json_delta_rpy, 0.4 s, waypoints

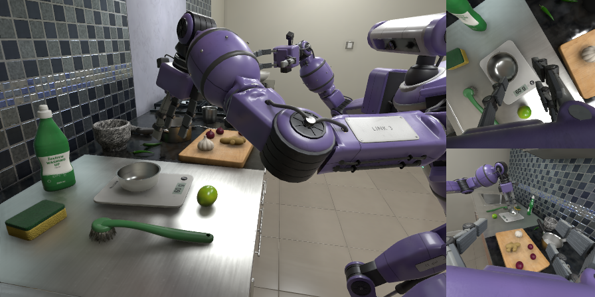R 536 -303 297, 52 83 -17, 84 -54 -3, 128. L 742 159 167, 37 -9 -93, -28 -96 -2, 59. Camera 454 816 382, 20 -91 -36, -98 -21 1

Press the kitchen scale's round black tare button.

{"right": {"position": {"x": 0.5, "y": 0.3, "z": -0.2}}, "left": {"position": {"x": -7.4, "y": -13.6, "z": -80.8}, "rotation": {"roll": 1.0, "pitch": 1.6, "yaw": -2.8}, "grip": 0.12}}
